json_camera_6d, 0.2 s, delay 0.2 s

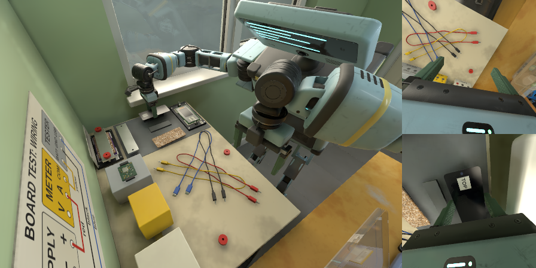R -252 -116 937, 1 72 69, -56 -57 60, 67. L 143 57 479, 0 72 69, 67 51 -54, 110. Base. Camera 606, 0 -72 -69
{"right": {"position": [-0.252, -0.116, 0.937], "rotation": [-0.830, 0.392, -0.397, -0.558, -0.571, 0.602], "gripper": 0.067}, "left": {"position": [0.143, 0.057, 0.479], "rotation": [0.741, -0.465, 0.485, 0.672, 0.510, -0.537], "gripper": 0.110}, "base": [0.000, 0.000, 0.000]}

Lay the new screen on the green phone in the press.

{"right": {"position": [-0.209, -0.128, 0.926], "rotation": [-0.582, 0.564, -0.586, -0.813, -0.395, 0.427], "gripper": 0.063}, "left": {"position": [0.143, 0.057, 0.479], "rotation": [0.741, -0.465, 0.485, 0.672, 0.510, -0.537], "gripper": 0.110}, "base": [0.000, 0.000, 0.000]}
